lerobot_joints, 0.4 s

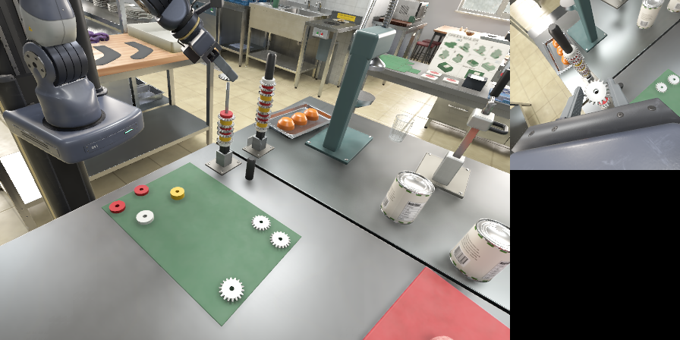R joints -6 11 102 48 43 104, 494 158 284, 44 56 -71, 79 -61 1, 47. Torso joints 495. Base. Camera 859 -420 512, -32 73 -61, 87 48 11
{"j1.pos": -5.7, "j2.pos": 11.3, "j3.pos": 102.2, "j4.pos": 48.4, "j5.pos": 43.1, "j6.pos": 103.6, "grip.pos": 42, "t1.pos": 494.7, "forward.pos": 0.0, "left.pos": 0.0, "turn_left.pos": 0.0}

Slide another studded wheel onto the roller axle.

{"j1.pos": -6.0, "j2.pos": 12.2, "j3.pos": 103.5, "j4.pos": 50.4, "j5.pos": 41.5, "j6.pos": 101.2, "grip.pos": 39, "t1.pos": 494.7, "forward.pos": -0.1, "left.pos": 0.0, "turn_left.pos": 0.0}
